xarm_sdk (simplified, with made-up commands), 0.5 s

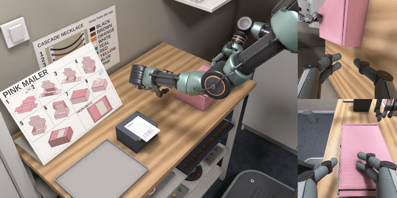R 398 -49 99, 1 72 -69, 100 1 3, 42, tips 0 -30 145, 12 30 147, -12 27 146. L 546 140 88, -2 -76 -65, -5 65 -76, 27, tips 0 23 146, 12 -21 147, -12 -21 146. Base. Camera -62 1018 927, 48 -59 -65, -78 -62 -1
right.set_servo_cartesian([398.3, -49.3, 99.4, 177.3, -45.9, 92.7])
right.set_gripper_position(281)
right.move_thumb(0.0, -30.5, 145.2)
right.move_index(11.5, 29.7, 146.7)
right.move_middle(-11.5, 27.0, 146.3)
left.set_servo_cartesian([545.9, 139.9, 87.9, -130.5, -2.9, -179.2])
left.set_gripper_position(180)
left.move_thumb(0.0, 22.7, 145.7)
left.move_index(11.5, -21.1, 146.6)
left.move_middle(-11.5, -21.1, 146.4)
base.move(0.0, 0.0, 0.0)

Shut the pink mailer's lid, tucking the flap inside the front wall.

right.set_servo_cartesian([397.9, -48.9, 93.7, 185.6, -46.1, 86.6])
right.set_gripper_position(280)
right.move_thumb(0.0, -30.6, 145.2)
right.move_index(11.5, 30.4, 146.6)
right.move_middle(-11.5, 26.9, 146.1)
left.set_servo_cartesian([499.0, 182.2, 119.5, -131.2, 9.3, -174.8])
left.set_gripper_position(177)
left.move_thumb(0.0, 22.9, 145.5)
left.move_index(11.5, -21.5, 146.6)
left.move_middle(-11.5, -21.2, 146.8)
